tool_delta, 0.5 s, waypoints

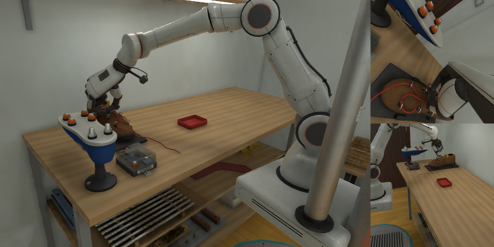R -294 343 929, -9 89 44, -87 14 -47, 0, tips 24 57 155, 26 74 157, 9 63 95, -14 59 85, -30 57 77. Base. Camera 445, 2 37 93, 100 -4 0

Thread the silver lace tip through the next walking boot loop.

R507500501t501505497i500496498m500500501r500500500l501500500 B500500500
